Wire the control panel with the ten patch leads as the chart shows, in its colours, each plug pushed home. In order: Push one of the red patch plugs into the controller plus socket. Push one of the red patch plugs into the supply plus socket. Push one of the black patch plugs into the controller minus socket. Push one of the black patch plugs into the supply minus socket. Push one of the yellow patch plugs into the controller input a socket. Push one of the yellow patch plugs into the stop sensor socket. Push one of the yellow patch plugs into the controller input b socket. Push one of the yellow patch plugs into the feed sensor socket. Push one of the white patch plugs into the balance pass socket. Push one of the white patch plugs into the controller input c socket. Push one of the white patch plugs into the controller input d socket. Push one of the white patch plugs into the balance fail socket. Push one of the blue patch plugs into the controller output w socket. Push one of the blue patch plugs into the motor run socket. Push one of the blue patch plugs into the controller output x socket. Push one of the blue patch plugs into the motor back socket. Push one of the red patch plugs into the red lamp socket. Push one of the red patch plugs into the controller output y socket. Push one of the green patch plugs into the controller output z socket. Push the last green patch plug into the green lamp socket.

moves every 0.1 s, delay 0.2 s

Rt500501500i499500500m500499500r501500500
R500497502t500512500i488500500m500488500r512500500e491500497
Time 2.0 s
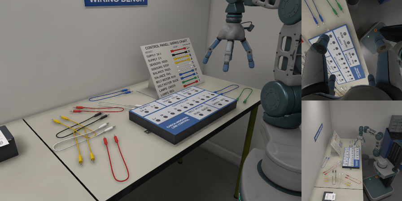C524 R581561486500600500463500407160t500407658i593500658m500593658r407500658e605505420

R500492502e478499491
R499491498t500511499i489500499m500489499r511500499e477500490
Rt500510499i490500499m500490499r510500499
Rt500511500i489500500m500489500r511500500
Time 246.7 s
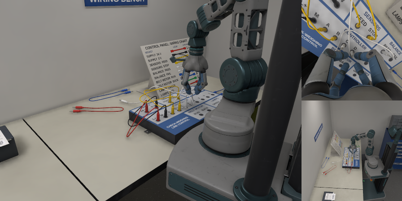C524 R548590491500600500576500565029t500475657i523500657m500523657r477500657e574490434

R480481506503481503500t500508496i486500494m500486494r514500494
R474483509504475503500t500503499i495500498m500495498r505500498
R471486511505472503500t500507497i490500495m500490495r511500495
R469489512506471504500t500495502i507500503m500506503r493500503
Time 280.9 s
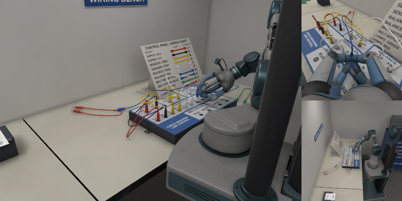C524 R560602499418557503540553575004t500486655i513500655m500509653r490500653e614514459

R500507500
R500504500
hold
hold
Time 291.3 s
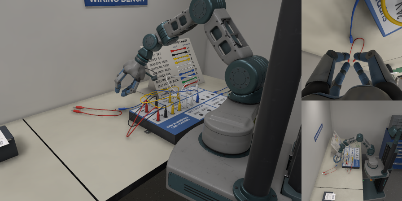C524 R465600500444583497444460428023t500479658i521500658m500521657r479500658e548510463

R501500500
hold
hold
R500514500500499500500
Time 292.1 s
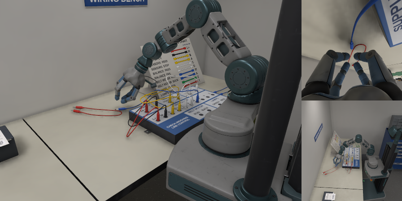C524 R465611500443582497446460426023t500479658i521500658m500521657r479500658e546514466

R500516499
R500507500
hold
hold
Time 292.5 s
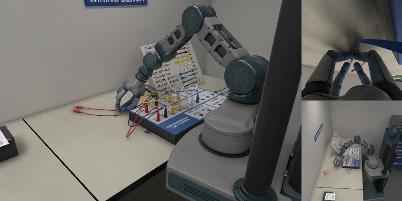C524 R465618499442582496447459426022t500480657i520500657m500521657r479500658e544518469

Rm500495500r506500499
hold
Rm500495500r505500500
Rt500510496i485500493m500487493r513500493
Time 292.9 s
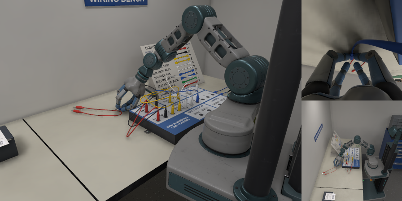C524 R465618499443582496447459426019t500480657i520500657m500518658r483500657e544518469

Rt500520489i470500482m500473482r527500482
Rt500525484i462500473m500466473r534500473
Rt500519489i472500481m500475482r525500482
Rt500513493i478500487m500482489r517500489
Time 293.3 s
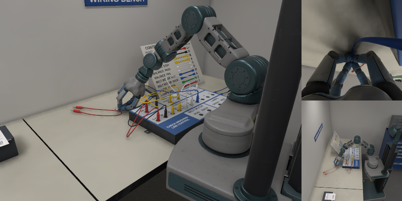C524 R466619499443582496447459426004t500486654i513500654m500509653r492500653e544518469

Rt500508496i486500492m500490494r510500494
hold
hold
R500499500
R500496500
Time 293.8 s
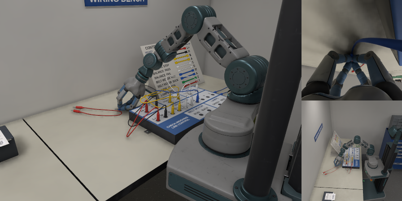C524 R466619499443582496447459426005t500486655i513500655m500510653r491500653e544518469

R500491500
R500487500
R500485500
R500483500
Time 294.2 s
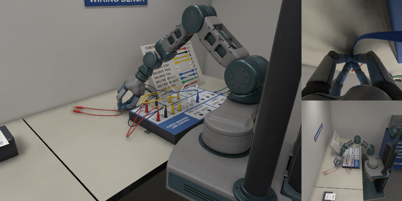C524 R466616499443582496447459426005t500486655i513500655m500510653r491500653e545516468

R500487500
R500493500
hold
hold
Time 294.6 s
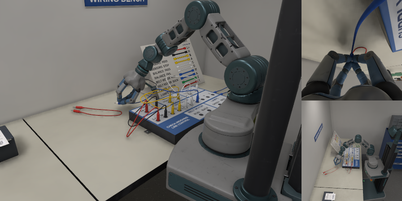C524 R466610499443582496447459426005t500486655i513500655m500510653r491500653e546513466

R502487499e507495494
R505471498499501500500e514490489
R509458497496506500500e517482486
R512453496492510501500e520478485
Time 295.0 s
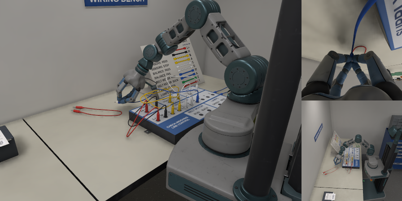C524 R466606499443582496446459426005t500486655i513500655m500510653r491500653e549511464

R514454495489513501500t500510495i483500490m500487492r513500492e521479485
R517455494487514501500t500513493i479500487m500483489r517500489e523483485
R519458493486515501500t500515491i476500484m500479486r521500486
R520461493486516501500t500518490i472500481m500476483r524500483
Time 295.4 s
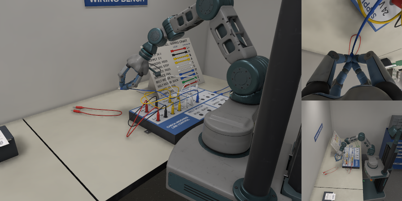C524 R472586497441581496436450441005t500486655i513500655m500510653r491500653e558502457

R522464493485516501500t500520487i469500477m500473479r527500479
R524467492484517501500t500522485i466500473m500470475r530500475
R525471491484517501500r530500476
R526474490483517501500m500470476r529500476
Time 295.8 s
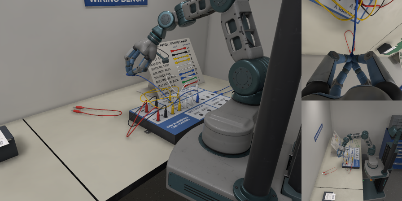C524 R481570494438579494426440469004t500486655i513500655m500509653r492500653e567497450

R527477491482518501500
R528480491482518501500
R528483490481518501500
R529485490481518500500
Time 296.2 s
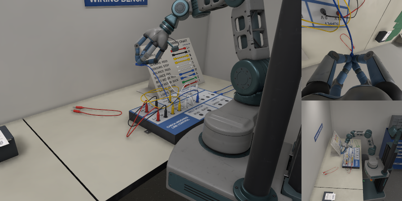C524 R492559490435576492424435505004t500486655i513500655m500509653r492500653e576494444

R529488490481518500500
R529490490480518500500
R529493490480518500500
R529496490480517500500
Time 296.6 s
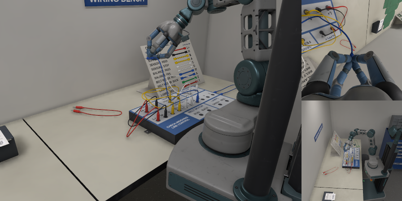C524 R504553486432573490431442543003t500487654i513500655m500509653r492500653e582492438

R530499490480517500500
R530501490480517500500
R530504490479517500500
R529506490479517499500
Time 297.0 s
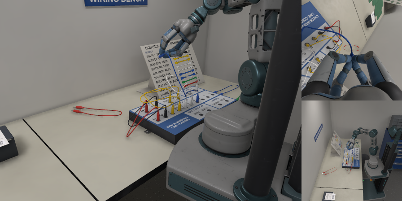C524 R517551481429570488447459574003t500487654i513500655m500509653r492500653e588492433

R529509490479516499500
R529512490480516499500
R528515491480516499500t500520487i469500476m500473479r527500479e515503498
R527518491480515499500t500518489i472500480m500476482r523500482
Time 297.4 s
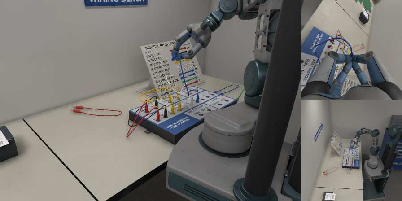C524 R530554477426566486469485594003t500487654i513500655m500509653r492500653e592492431

R527522490480514498500t500513493i479500487m500483489r516500489
R526525491480514498500t500508496i486500492m500490494r510500494
R524528492480514498500
R524531492481514498500
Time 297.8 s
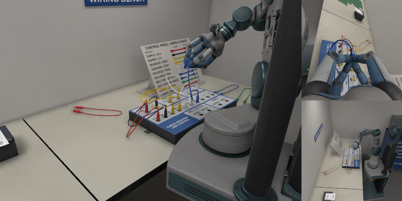C524 R541562473424563484491515598004t500486655i513500655m500510653r492500653e599493431

R522536493482512498500t500510495i484500490m500487492r513500492
R520540494483511498500t500512493i480500487m500483489r517500489
R517543495484511498500t500515491i476500484m500479486r520500486
R514545495486510498500t500518489i472500480m500476482r524500482
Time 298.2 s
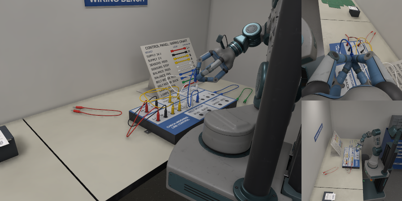C524 R551577469421559482510542590005t500486655i513500655m500510653r491500653e605497437

R511541495491506498500t500520487i469500477m500472479r527500479
R507534498t500522485i466500473m500470476r530500476e511517513
R503523499
R501514499r529500476
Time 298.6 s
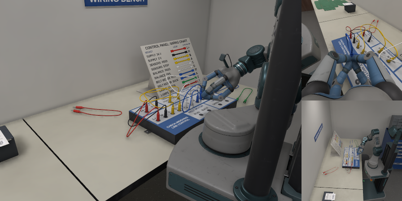C524 R557595467420557481521557580004t500486655i513500655m500509653r492500653e612505445

R500508500
R500504501t500518489i472500480m500476482r523500483
Rt500513493i479500487m500483489r516500489
Rt500508496i486500492m500489494r510500494
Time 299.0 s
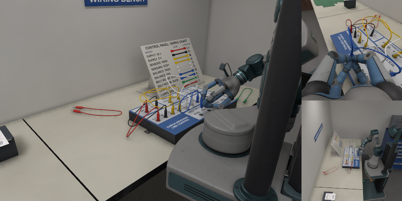C524 R557601467420557481521556580004t500487655i513500655m500509653r492500653e613507447

hold
hold
R500504499
R499508499501500500500
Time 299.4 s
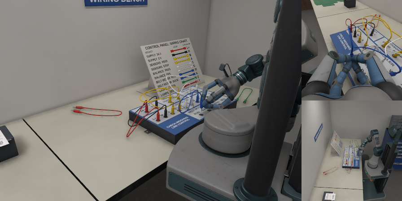C524 R557601467420558481521556580005t500486655i513500655m500510654r491500653e613507447

R499510500
R500508500
R500504500
hold
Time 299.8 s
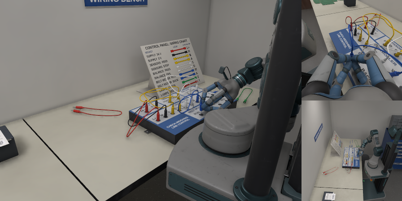C524 R557604467420558481521555580005t500486655i513500655m500510654r491500653e613509449

hold
R500500500
R501501500
R503502500500500498500
R505503501500501497500
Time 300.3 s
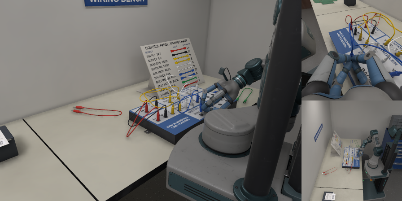C524 R557605467420558481521555581005t500486655i513500655m500510654r491500653e614509449

R503503500500501496500
R502504500501500495500
R500505500501500495500t500511494i481500489m500484490r515500491
R499505500500500495500t500514492i477500485m500481487r519500487
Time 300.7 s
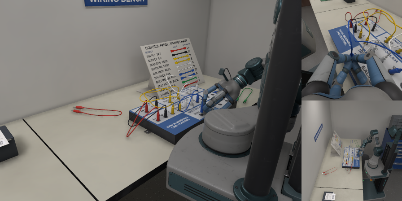C524 R559606467424562482525554581005t500486655i514500655m500510654r491500653e612508447

R500503500500500496500t500517490i473500482m500477484r522500484
R500501500t500512494i480500488m500484490r515500490
Rt500511494i481500488m500485490r514500491
Rt500514492i477500485m500481487r518500488
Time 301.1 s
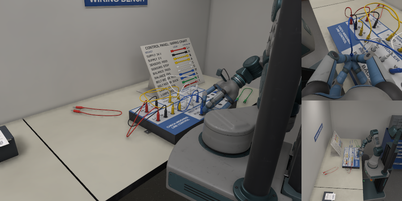C524 R559607467426565483527552581005t500486655i514500655m500510654r492500653e611506446

Rt500518489i472500480m500476482r523500483
Rt500519488i470500478m500474480r525500481
R500500499500500500500t500520487i469500477m500473479r526500480
Rt500514491i476500484m500481486r518500487
R500499500t500501499i495500496m500499498r499500499
R500497500t500492502i508500502m500512504r486500504
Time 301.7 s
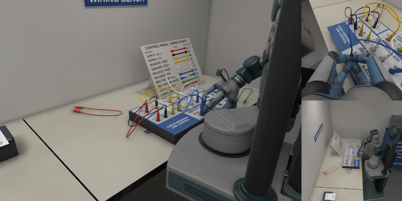C524 R558607467426565483527552581004t500486655i514500655m500509653r492500653e611506446

R499494499501500497500t500490503i511500502m500513504r485500504
R496490499503500486500t500489503i512500503r488500504
R492489498506500473500t500495501i507500502
R490490497508500466500t500499500i502500501
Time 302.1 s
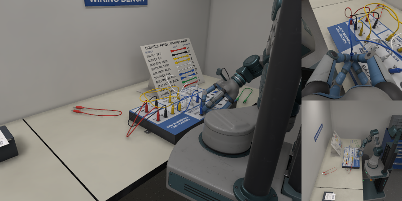C524 R559606467429569483530550581022t500479657i520500656m500519656r481500656e606501442

R490491497508500463500t500504500i497500500m500498500r502500500e465479446
R490492498508500462500t500505498i493500497m500493497r507500497
R490493498509500463500t500502500i497500500m500498500r502500500
R492496499506500475500t500505500i496500500m500497500r504500500
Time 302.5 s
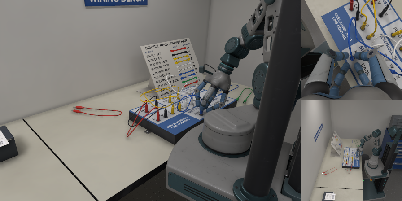C524 R556602466471595493548521585026t500477658i523500658m500522657r478500657e591491421

R496498500503500489500t500503501m500499502r502500502
Rt500504500i496500500m500497501r503500501
Rt500505500i496500500m500496500r504500500
Rt500505500i496500500m500495500r505500500
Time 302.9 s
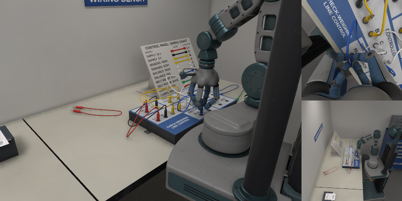C524 R554601466500600500551500586017t500482657i519500657m500518657r482500657e588490421

Rt500505500i496500500m500495500r505500500
Rt500505500i496500500m500496500r505500500
Rt500501500i495500500m500499500r505500500
Rt500504498i495500498m500494497r506500497
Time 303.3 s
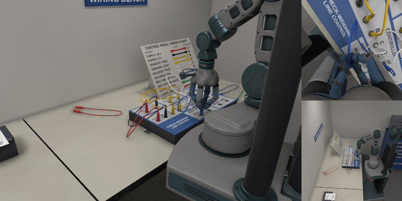C524 R554601466500600500551500586008t500487658i515500657m500514658r487500658e588490421

Rt500505496i492500495m500491495r508500495
R500503500i493500495
R500505500t500504498
R500506500i494500497m500493497r505500497
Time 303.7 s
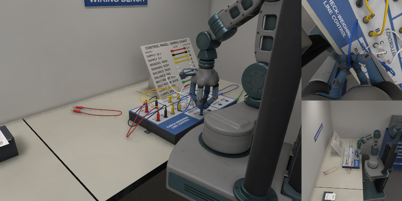C524 R554601466500600500551500586004t500489657i512500657m500512657r490500657e588490421

R500508500
R500509500e496504502
R500510499
R501507498
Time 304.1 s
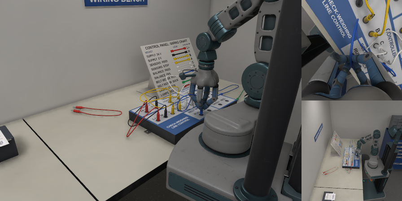C524 R554602466500600500551500586003t500489656i513500656m500512657r490500656e587491422

R500507500
hold
hold
R500503500t500502499i497500498m500496498r504500498
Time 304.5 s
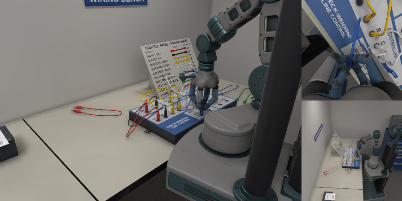C524 R554603466500600500551500586003t500490656i512500656m500512657r490500656e587491422

R500500500t500501500i499500500m500499500r501500500
Rt500498500i502500500m500502500r498500500
Rt500496500i504500500m500504500r496500500
Rt500491500i508500500m500508500r491500500
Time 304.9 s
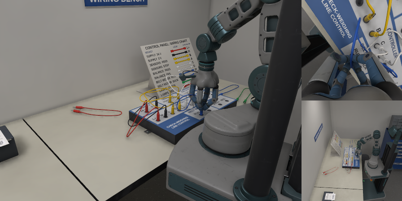C524 R554603466500600500551500586004t500489657i513500657m500512657r489500656e587491421

Rt500490500i509500500m500509500r490500500
Rt500493501i505500501r493500501
Rm500503501
hold
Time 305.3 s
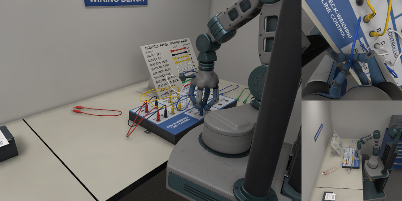C524 R554603466500600500551500586021t500480657i521500657m500520657r481500656e587491422

R500499500t500499500i502500500m500501500r498500500
R500496500m500501500r498500500
R500492500t500499500
R500486500
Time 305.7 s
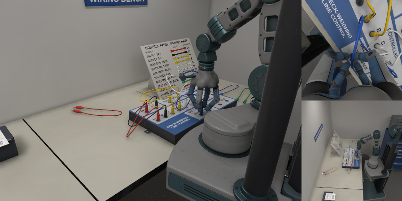C524 R554602466500600500551500586026t500478657i523500657m500522657r478500657e587491421

R500481500
R500474500
R499469500
R500467500
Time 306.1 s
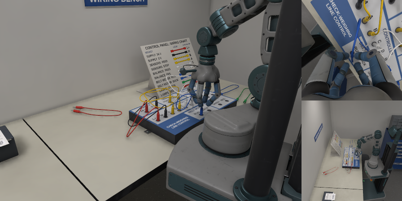C524 R554594466500600500551500586027t500477657i524500657m500523657r477500657e590491416

R500466501
R500466501
R500468500
R500480500
